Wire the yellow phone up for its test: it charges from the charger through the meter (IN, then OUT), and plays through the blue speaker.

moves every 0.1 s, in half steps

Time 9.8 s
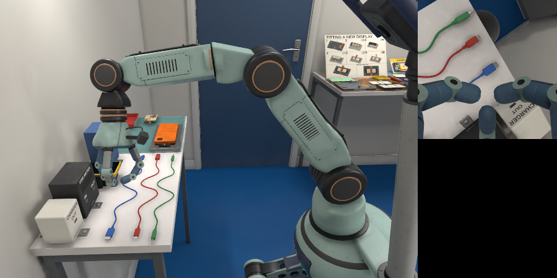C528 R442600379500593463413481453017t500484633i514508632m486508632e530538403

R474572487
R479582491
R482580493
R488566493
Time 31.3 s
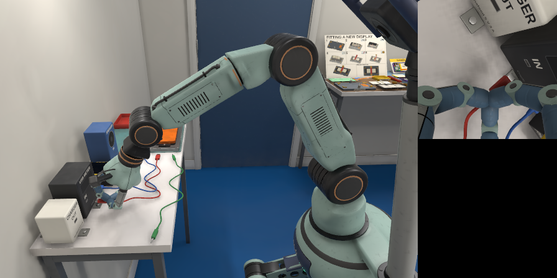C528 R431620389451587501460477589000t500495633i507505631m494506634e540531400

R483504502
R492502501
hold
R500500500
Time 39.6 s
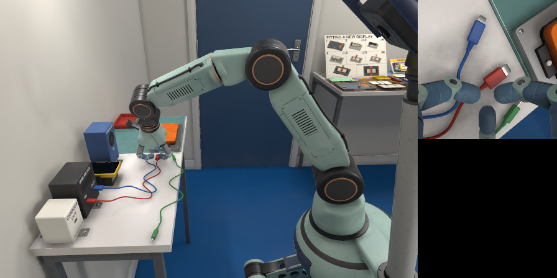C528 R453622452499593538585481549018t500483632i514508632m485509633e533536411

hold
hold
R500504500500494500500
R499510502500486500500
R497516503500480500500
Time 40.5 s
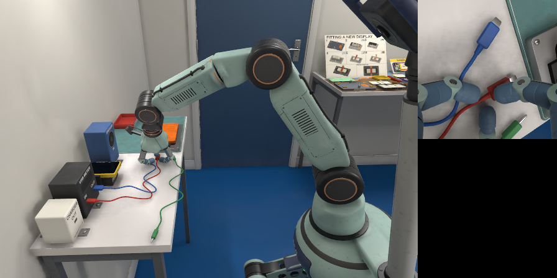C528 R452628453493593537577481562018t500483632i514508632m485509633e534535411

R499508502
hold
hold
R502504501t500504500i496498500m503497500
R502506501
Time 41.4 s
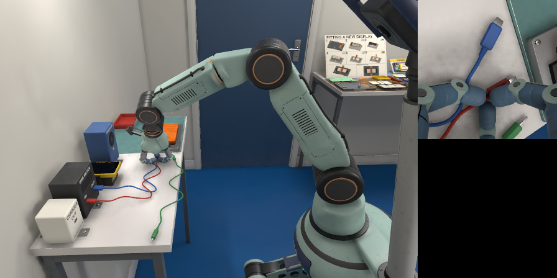C528 R452628453493593537576481562005t500490632i510506631m491505633e533535411

Rt500505500i498498502m505498500
R500512500m505498500
R500514500t500505500i498499503
Rt500503497i499499500m505497496
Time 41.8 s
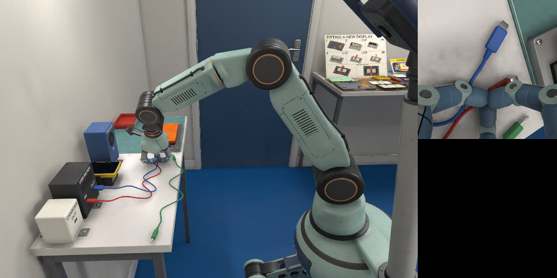C528 R452628453493593537576481562000t500493633i507504630m493505634e533535411

Rt500507495i495497497m509494493
Rt500509493i492495494m513492489
Rm513492491
hold
hold
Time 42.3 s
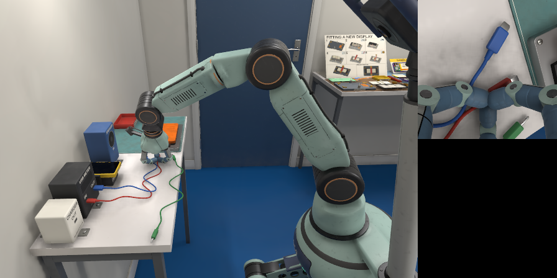C528 R452628453493593537576481562000t500494632i507505630m493505633e533535411

hold
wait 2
R500506503
R500498503
R499486502
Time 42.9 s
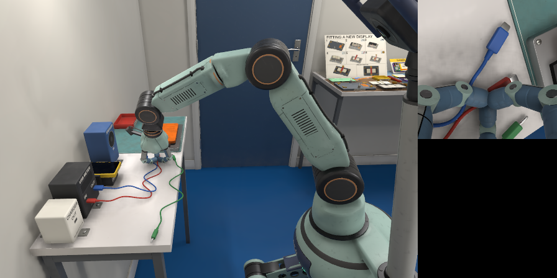C528 R452628453494593536576481562000t500494633i506505630m493505633e533535411

R500476500m513492490
R501470498t500508494i494496495m511493491
R500468500t500505496i497497498m508495494
R500474500t500505497i498498499m507496495
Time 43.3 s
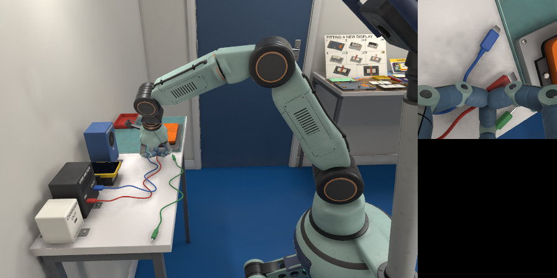C528 R452621453493593536576481562000t500493633i507504631m493505634e535534411

R500484500
R500492500
hold
hold
hold
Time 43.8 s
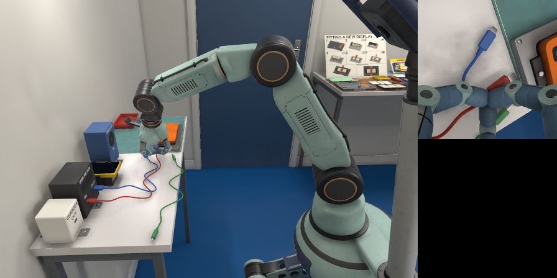C528 R452620453493593536576481562000t500493633i507505631m492505634e536534411

R493488487502492501500t500508494i494496495m511493491
R487476469502482501500t500511491i489493491m516491487
R483468448502472501500t500512490i488493490m517490485
R481462431502466501500
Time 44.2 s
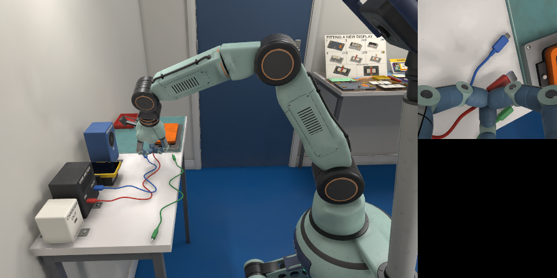C528 R449615447488592536568481571000t500494633i506505631m493505634e538532409

R479464411503458503500
R480468397503452503500t500513490i487492489m518489484
R484478392503450503500t500515487i485490485m521488480
R486486386503450503500t500517485i482489482m523486477
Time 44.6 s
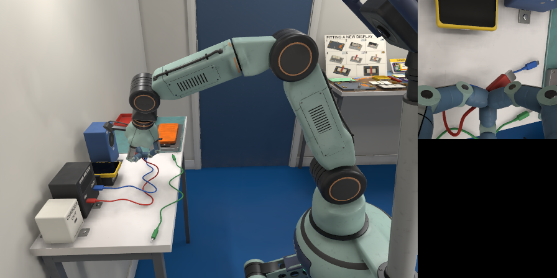C528 R445608425475591532540480589000t500494633i506505631m493505633e544529404

R489494386502452504500t500519483i480487478m525485473
R490496384502452504500t500521481i478486475m527484469
R492502386500452503500t500523478i476485471m529483465
R489508386500452503500m529482465
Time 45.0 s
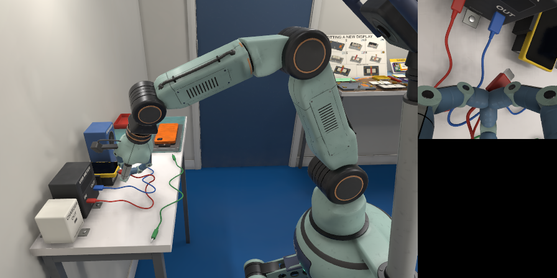C528 R442608400462590523506478597000t500495633i505505632m493505633e547527400

R488514388499452504500
R484522392499452504500i476484470
R478534416499460504500
R473542437499468504500
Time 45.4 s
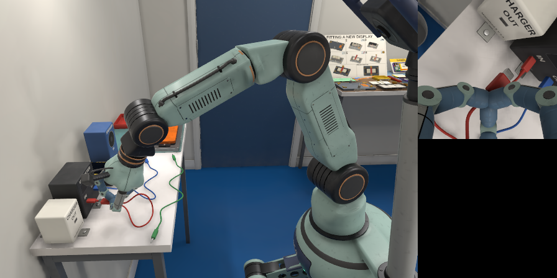C528 R438612377454588509474477594000t500495633i505505632m493505633e545529397

R467538461499478502500
R466526478499486502500
R472516490
R480506496
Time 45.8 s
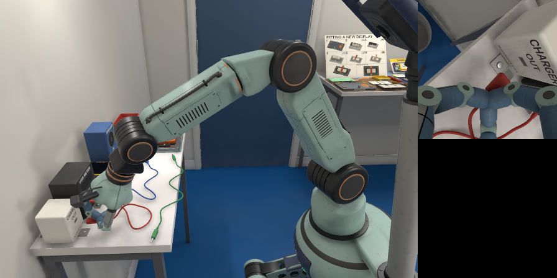C528 R431618371453588503463477590000t500495633i505504632m493505633e538533394

hold
hold
R500500500
R500500500500498500500
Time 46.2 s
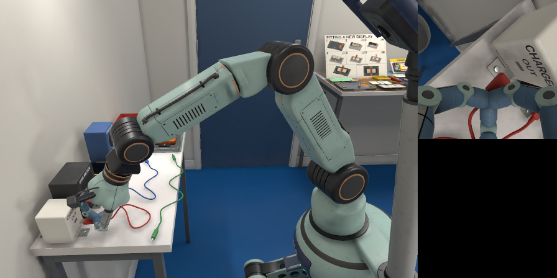C528 R430619371453588503463477590000t500495633i505504632m493505633e537534394

hold
hold
R496502502499504507500
R492502504502506514500
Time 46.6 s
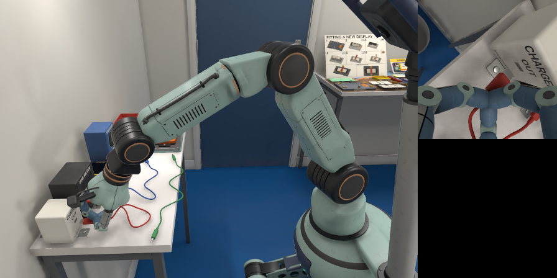C528 R429619371451587503464476590000t500495633i505504632m493505633e537533394

R490500502501504511500
R492500501
R494500501
R496500499
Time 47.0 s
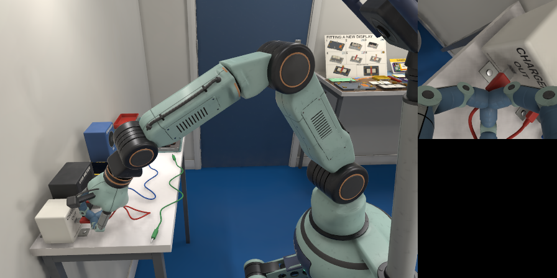C528 R428619371447584504467474591000t500495633i505504632m493505633e537533394

R493500499
R490500500
R492500501
R493500499
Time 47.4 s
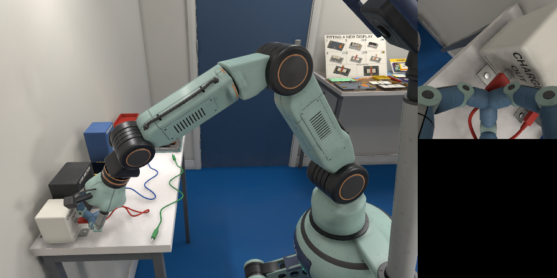C528 R426619371447585504466474591000t500495633i505504632m493505633e536534394

R493502499
hold
hold
R490500500
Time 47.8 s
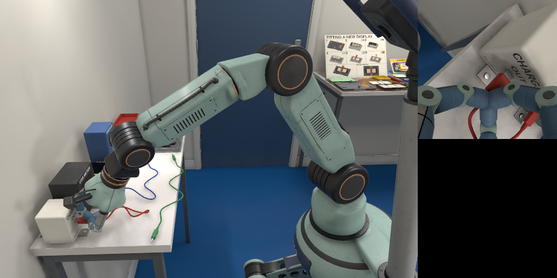C528 R426619371447585504466474591000t500495633i505504632m493505633e536534394

R486502502
R482502501
R479502501
R474504500
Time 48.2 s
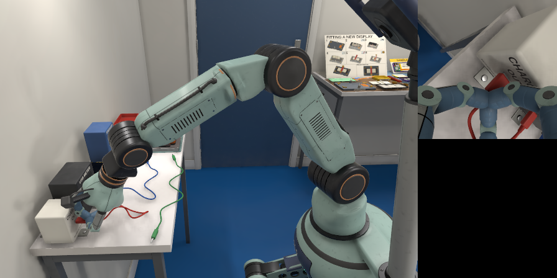C528 R425618371447585505466474591000t500495632i505504632m493505633e535535393

R473506501
R474504500m529482466
R473504499
hold
Rt500523479
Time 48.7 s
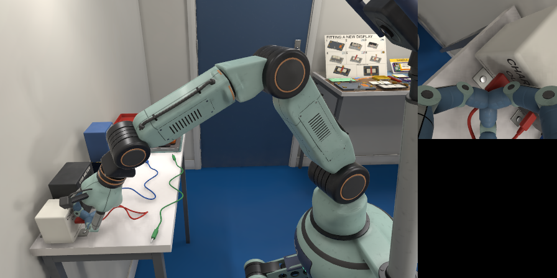C528 R424619371447585505466474591000t500495632i505504631m493505633e534536393

R480504499
R487502500
R497500500
R503500500
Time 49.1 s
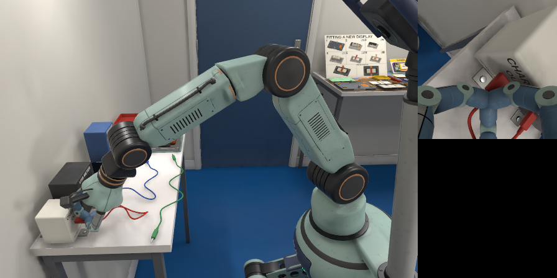C528 R425619371447584504466474591000t500495633i505504632m493505633e535535394

R504500501
R504500501t500521480i477485472m528483468
R504498501t500518484i480487478m525484474
Rt500516487i483489482m522486479
Rt500518484i481488478m524485475
Rt500520481i479486474m527483470
Rt500521480i478486473m527483469
Rt500514486i484489481m521487478
R503500500t500500495i497497494m506495492
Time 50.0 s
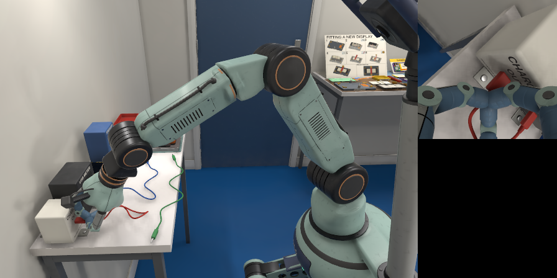C528 R425619371447584504466474591000t500495633i505504632m493505633e535535394

Rt500490500i508503500m494502499
Rt500488500i509504501m492504499
R507498501t500490501m491504501
R507496501500502500500t500496500
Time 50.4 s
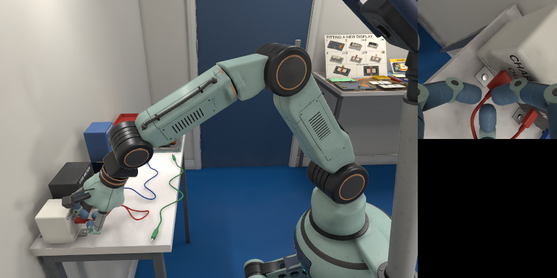C528 R426619371447584504466474591015t500483633i513507632m487508632e536534394

R515488504498504499500m498501501
R526478513500508497500t500501500
R539470531501516496500m501500500
R546470548499522494500
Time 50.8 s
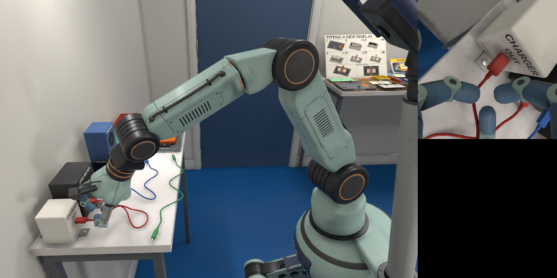C528 R431614375448585508472475593018t500483633i514508633m485509633e541531395

R550470569498530490500
R549474586498536490500
R543482596498538490500
R535490603496538489500
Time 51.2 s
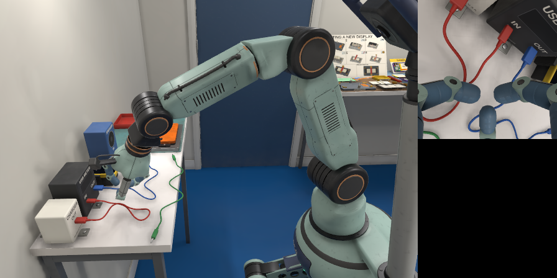C528 R442609393457588518495478597017t500483633i514508633m486509633e549527400

R523500606496538489500
R516506608496538489500
R509512607496536492500
R505516609496536492500
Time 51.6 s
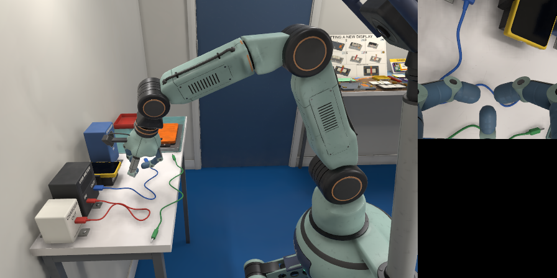C528 R447610416469592524521482596017t500483633i514508633m486509633e549527403

R502522609496536492500
R500526605495536493500
R498530591494532495500
R497532574495528496500
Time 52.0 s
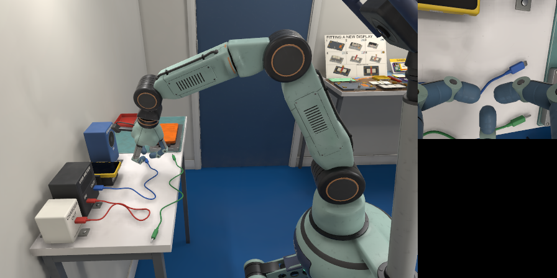C528 R447615439481595526545484588017t500483633i514508633m486509633e541531408

R497532552497520497500
R497530536497516497500
R496522520498512499500
R495516509
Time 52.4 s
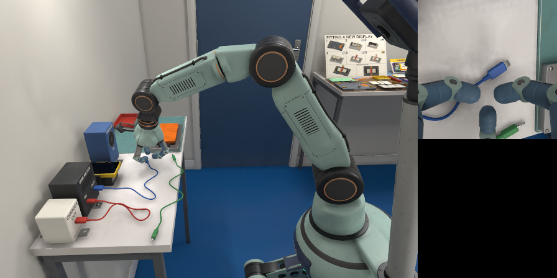C528 R447622447487596526556486582017t500483633i514508633m486509633e535534411

R497508503500502500500
hold
hold
R497506500
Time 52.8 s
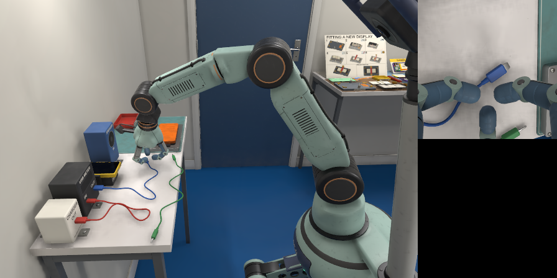C528 R447623448487596526557486581017t500483633i514508633m486509633e534535411

R494512501501498498500
R492518501
R490522502500496500500
R493518502
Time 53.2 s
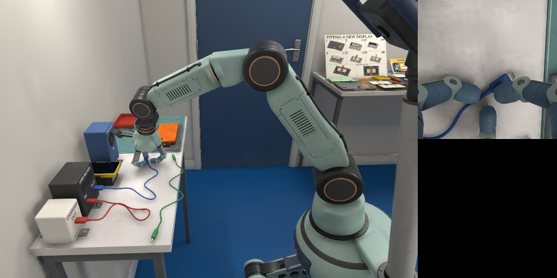C528 R445627448487596526555485582017t500483633i514508633m486509633e532536412

R496514502
R497510503
hold
hold
R499506502t500505500i496498500m504497500
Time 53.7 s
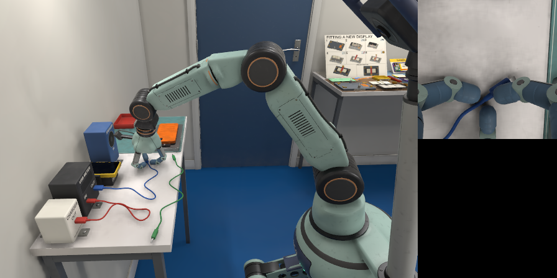C528 R444628448487596526555485583016t500484632i514508632m486509632e531537412

hold
R500508500
R500510500t500504500i497498501m504498500
R500510500t500504500m504498500
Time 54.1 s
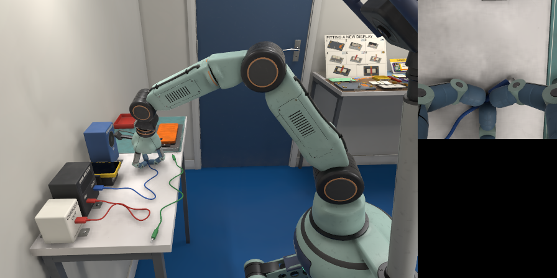C528 R444628449486596526555485583005t500490632i509506630m491505632e531537412

R500512500t500504500i498499502
Rt500504500i499499503m504497500
R500512500t500504501i499499504m503497501
Rt500505500i499499503m501498500
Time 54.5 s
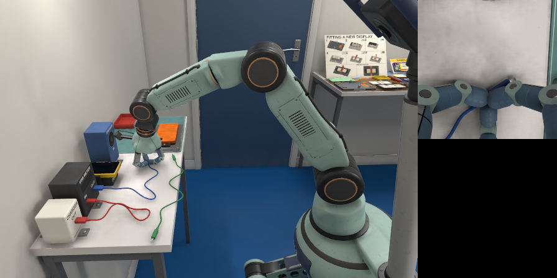C528 R444628448486596526555485583000t500493634i507505631m493505633e531537412

Rt500506500i503501503m499499500
Rt500502499i501500502m501498499
R500516503t500504497i497497499m505495496
Rt500507494i493494496m509492493
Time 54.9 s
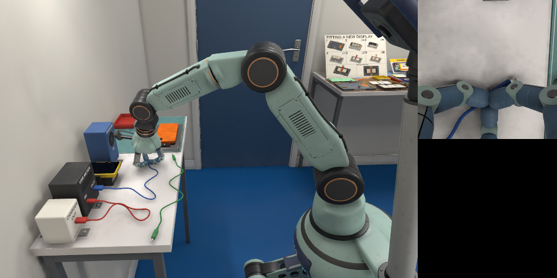C528 R444628448486596526555485583000t500494633i507505630m493506633e531537412

Rt500509493i491493494m512491491
hold
hold
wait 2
R502508501
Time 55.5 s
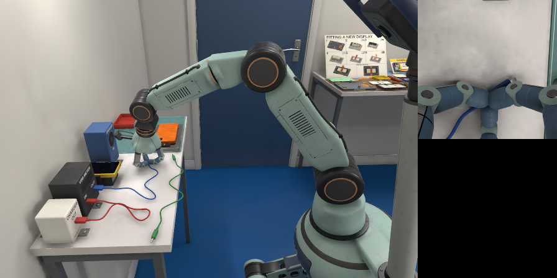C528 R444628448486595526555485582000t500494633i507505630m493506633e531537412

R502500501
R502488501
R500476500
R500468500
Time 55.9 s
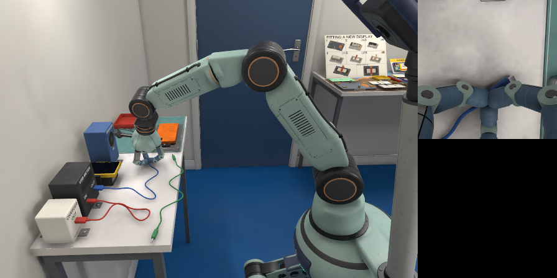C528 R444626448487596526555485582000t500494634i506505631m493506633e532537412

R500468500i491494493
R500476500t500507495i494496496m509493493
R500484500t500505496i497497497m506495495
hold
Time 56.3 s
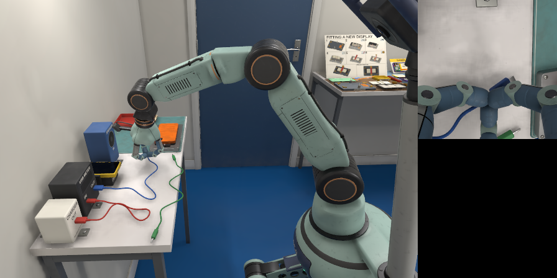C528 R444620448487596526555485582000t500494634i507505632m493506633e533536412

R500498500
hold
hold
R501494493502492501500t500508494i493495495m510493492
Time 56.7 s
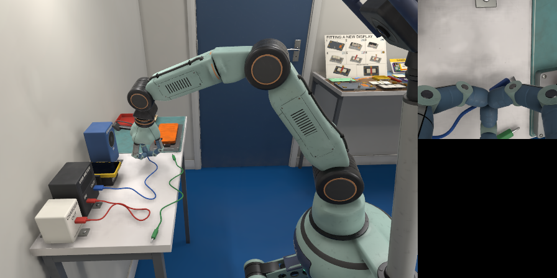C528 R444620449487596526555485582000t500494634i507505631m493506633e533536412

R503486484502482501500t500512491i488493491m514490488
R504478475502470501500t500513490i487492489m515489486
R504478470503462503500
R505476465503456503500t500514489i486491487m517488484
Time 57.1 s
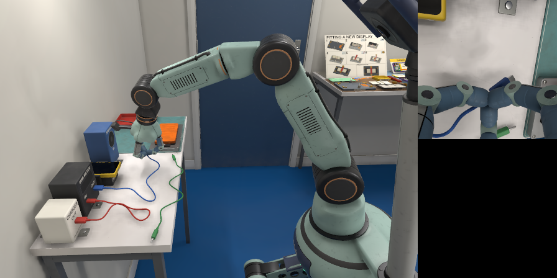C528 R445616444480595524536484592000t500494634i506505632m493506633e538532410

R506478461503450503500t500515488i485490486m518488483
R504484460502448504500t500517485i482489482m521486479
R503494461502448504500t500519483i480487478m523485475
R500504462502446504500t500521481i478486475m525483472
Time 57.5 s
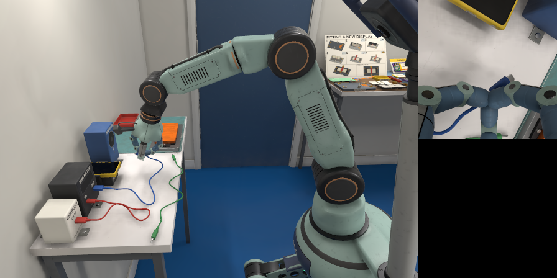C528 R445613435470594516499483599000t500495633i506505632m494506633e545528408

R498514465502448504500t500522478i476485471m527482467
R494518469500454503500t500523477i475484469m528482466
R489520473500460503500
R482518481500470503500
